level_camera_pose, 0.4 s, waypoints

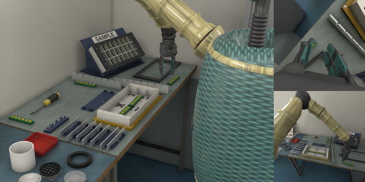R 170 701 1780, 0 100 0, -100 0 -6, 42. Base. Camera 790, 1 42 91, 100 -2 0
R542675695500600500400500494042 B500500500

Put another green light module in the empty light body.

R550679703500600499407501537042
